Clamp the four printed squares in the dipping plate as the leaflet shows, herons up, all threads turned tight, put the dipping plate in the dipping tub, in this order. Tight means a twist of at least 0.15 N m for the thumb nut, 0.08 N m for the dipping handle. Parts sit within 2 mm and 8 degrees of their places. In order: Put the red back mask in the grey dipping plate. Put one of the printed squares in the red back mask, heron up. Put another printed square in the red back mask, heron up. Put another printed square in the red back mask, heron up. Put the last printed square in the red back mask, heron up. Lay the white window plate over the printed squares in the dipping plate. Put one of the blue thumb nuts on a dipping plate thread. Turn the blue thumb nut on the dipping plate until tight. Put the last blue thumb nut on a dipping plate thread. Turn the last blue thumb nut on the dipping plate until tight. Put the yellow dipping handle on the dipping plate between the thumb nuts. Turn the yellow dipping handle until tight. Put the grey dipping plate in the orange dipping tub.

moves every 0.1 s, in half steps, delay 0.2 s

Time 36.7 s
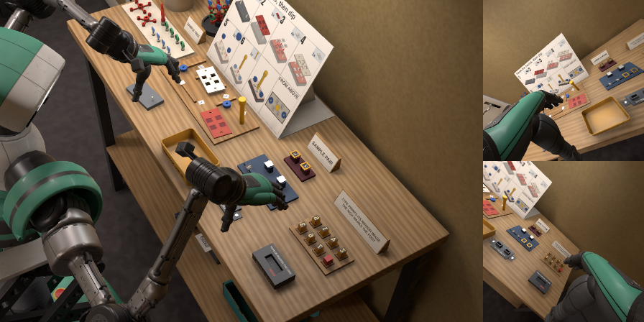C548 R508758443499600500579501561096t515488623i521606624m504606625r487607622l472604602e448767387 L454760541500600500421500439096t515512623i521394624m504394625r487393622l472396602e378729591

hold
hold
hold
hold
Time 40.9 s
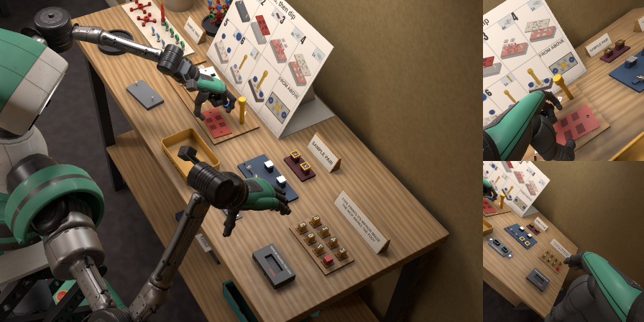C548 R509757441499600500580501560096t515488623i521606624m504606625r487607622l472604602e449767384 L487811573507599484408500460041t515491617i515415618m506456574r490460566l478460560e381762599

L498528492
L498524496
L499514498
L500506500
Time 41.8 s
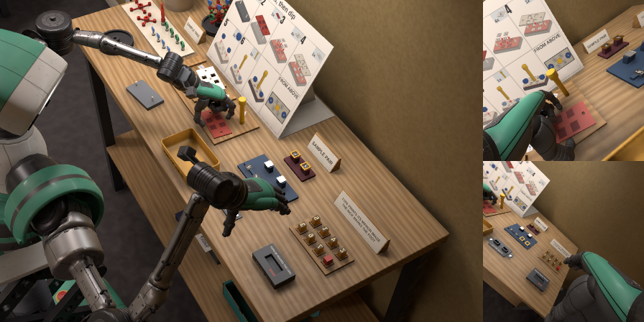C548 R509757441499600500580501560096t515488623i521606624m504606625r487607622l472604602e449767384 L487816572507598484408500460041t515491616i515415618m506456574r490460566l478460560e381765599

L501510497t501495494i501504494
L501508497t501496496i501504496
L499506498t501496497i501504498
L500506500t500497500i500503500m500500499r500500499l501500499
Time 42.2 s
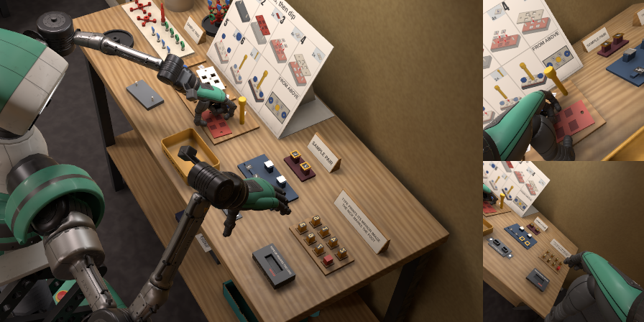C548 R509757441499600500580501560096t515488623i521606624m504606625r487607622l472604602e449767384 L487818571507598484408500460032t515486609i516421609m506456574r490460566l478460560e381766599

L500506500i500504500m500500497r500500497l501500498
Lt499497500
Lm500500497r500500497l500500498
Lr500499498l500500498
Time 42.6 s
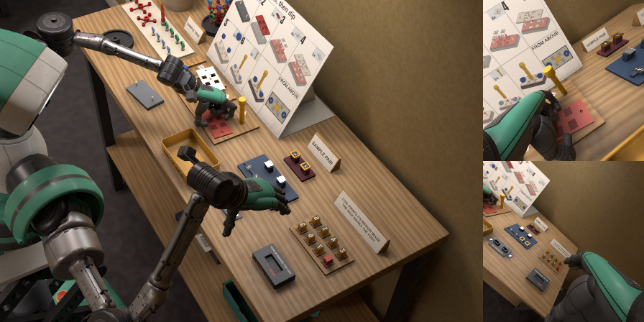C548 R508757441499600500580501560096t515488623i521606624m504606625r487607622l472604602e449767384 L488819571508598484408501460030t516484607i516421608m506456573r490460565l479460559e381766599

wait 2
L500498500
L500490500
L500480500
L498472501t500496499i501505499m500500499r500500499
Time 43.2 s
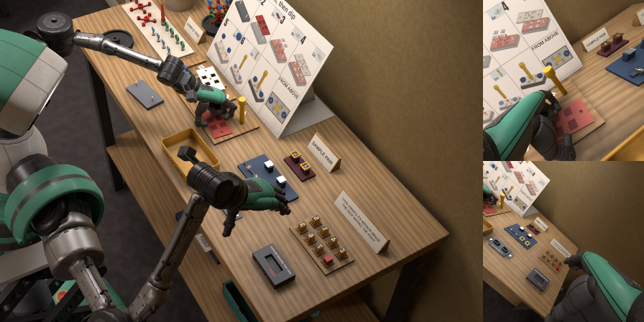C548 R509757441499600500580501560096t515488623i521606624m504606625r487607622l472604602e449767384 L487819571508598484408500460030t516484608i516421608m506456570r490459562l479460556e381766599

L490466507500498500500e491478504
L479464517500496500500t500494499i501506499m500500498r499500498l500499498
L457470536500492500500
L435480550500490500500t501493499i501508498m500500498r500499498
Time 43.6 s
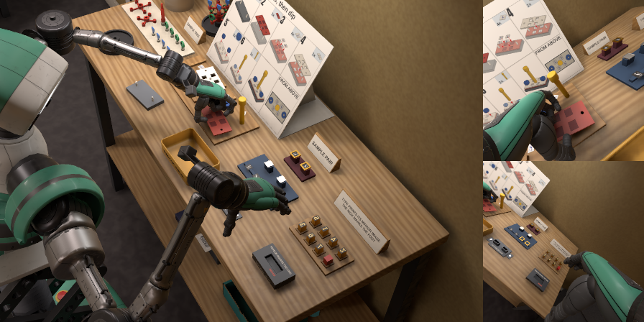C548 R509757441499600500580501560096t515488623i521606624m504606625r487607622l472604602e449767384 L486813572508598484409500459030t516484608i516422608m506456569r490459561l479460556e379762600

L421484562500488500500t501492499m500500498l500500499
L417484564500488500500e415492527
L417484564500488500500t500490498i501509497m500499498r500499498l500500499e413492521
L417484564501488502500e412494515
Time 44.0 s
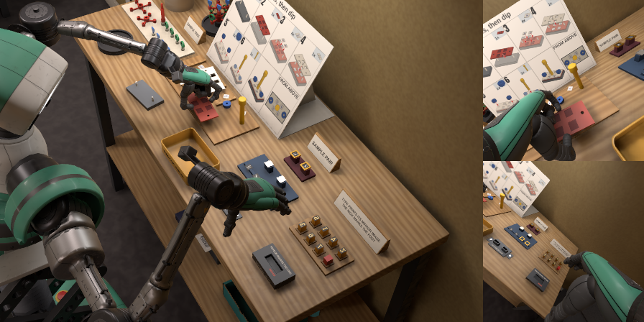C548 R509757441499600500580501560096t515488623i521606624m504606625r487607622l472604602e449767384 L475809581509598484411501454030t516484608i516422609m506456567r490458559l478459554e368762605

L417484564499488503500t500489498i501511497m500499498l500499498e411496509
L417484564499488503500e413498503
L416486562500488500500e415502498
L420486560500488500500t501488497i502512497m500500499r499499499e415502494
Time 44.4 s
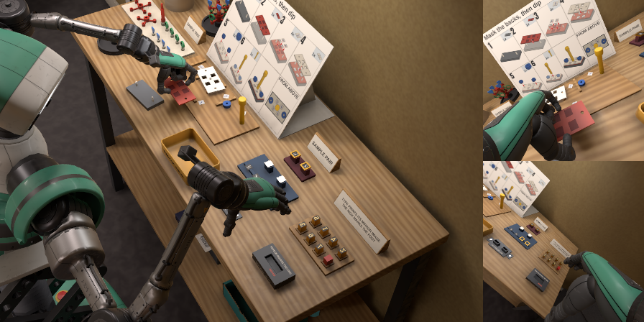C548 R509757441499600500580501560096t515488623i521606624m504606625r487607622l472604602e449767384 L458806594510598485416501446031t516484608i516422609m506455565r490457558l478459553e349760608

L432486552500490500500
L444488544501492502500
L459494530501494502500
L474496519
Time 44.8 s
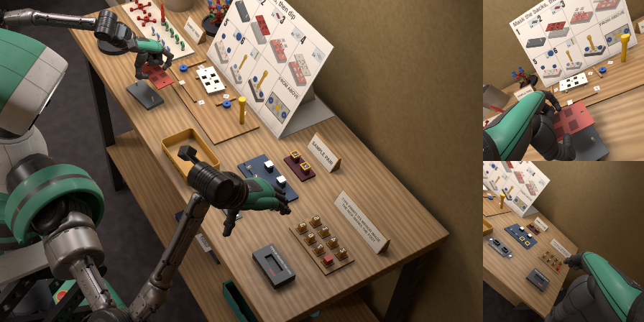C548 R509757441499600500580501560096t515488623i521606624m504606625r487607622l472604602e449767384 L442803606512598486421501439031t516484608i516422609m506455564r490457557l478459552e332761607

L489498510
hold
hold
hold
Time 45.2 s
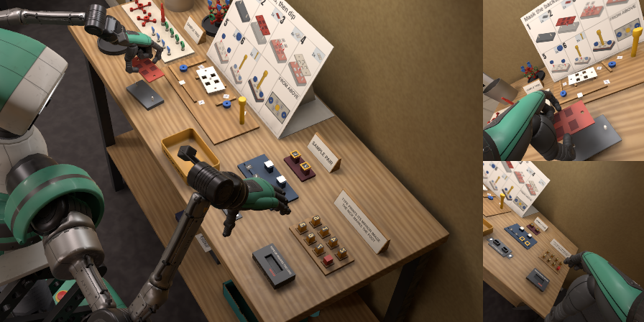C548 R509757441499600500580501560096t515488623i521606624m504606625r487607622l472604602e449767384 L436802610512598487422501437031t516484608i516422609m506455563r489457557l478459552e326761606

hold
L497512484497498499500
L494524468492498497500
L491534458491500495500
L493536457490500494500
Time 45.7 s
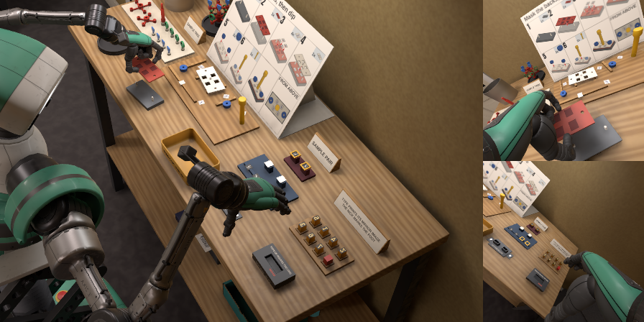C548 R509757441499600500580501560096t515488623i521606624m504606625r487607622l472604602e449767384 L436803610512598486422500437031t516484608i516422609m506455563r489457557l478459552e326761606

L494534468
L496530482
L499518494498500501500
hold
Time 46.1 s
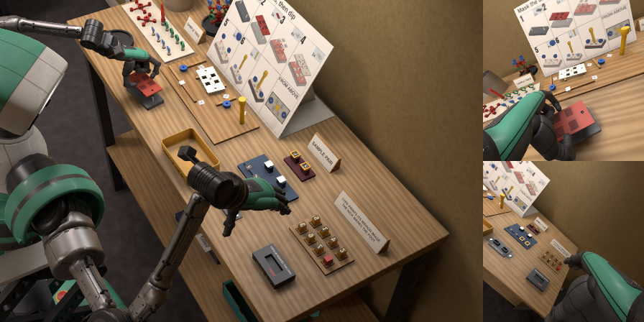C548 R509757441499600500580501560096t515488623i521606624m504606625r487607622l472604602e449767384 L435810601515597480423499437031t516484608i516422609m506455563r489457557l478459552e323764605

hold
hold
hold
L500500500499500498500
hold
